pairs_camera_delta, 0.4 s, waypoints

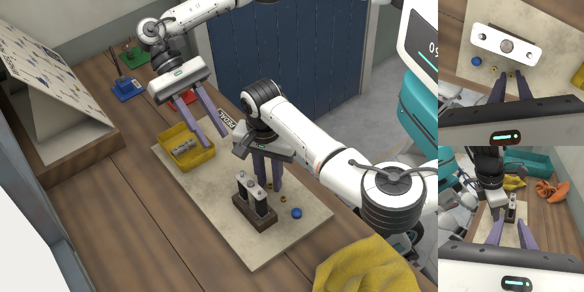R -11 -19 1004, 53 85 -3, -81 50 -30, 36. L 115 83 1060, 14 66 73, -89 -24 39, 26. Camera 876, -14 -67 -73

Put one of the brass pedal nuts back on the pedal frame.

L: position x=+0 y=+0 z=+0 rotation rx=+0.3 ry=-0.3 rz=+0.3 grip=-26
